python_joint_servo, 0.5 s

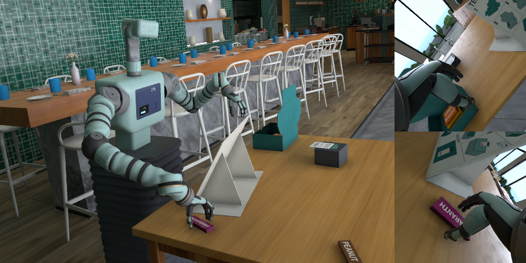R joints 46 65 -55 67 140 -63 -62, 516 -362 19, 1 5 -100, 39 92 5, 59, tips 13 3 105, 17 75 106, 4 75 105. L joints -5 54 28 138 95 -100 42, 360 361 204, 8 -2 -100, -96 25 -8, 50, tips 12 -8 105, 18 -70 105, 4 -70 105. Torso joints 252. Base. Camera 1120 -1356 642, -49 83 -26, 87 48 -10
right.servo_j([0.800, 1.134, -0.961, 1.168, 2.442, -1.098, -1.083])
right.gripper.move(0.059)
right.move_thumb(0.013, 0.003, 0.105)
right.move_index(0.017, 0.075, 0.106)
right.move_middle(0.004, 0.075, 0.105)
left.servo_j([-0.094, 0.937, 0.493, 2.405, 1.655, -1.743, 0.731])
left.gripper.move(0.050)
left.move_thumb(0.012, -0.008, 0.105)
left.move_index(0.018, -0.070, 0.105)
left.move_middle(0.004, -0.070, 0.105)
torso.move(0.252)
base.move(0.000, 0.000, 0.000)

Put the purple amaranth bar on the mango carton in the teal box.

right.servo_j([0.799, 1.131, -0.960, 1.163, 2.438, -1.095, -1.087])
right.gripper.move(0.045)
right.move_thumb(0.013, 0.012, 0.105)
right.move_index(0.017, 0.067, 0.106)
right.move_middle(0.004, 0.065, 0.105)
left.move_index(0.018, -0.069, 0.106)
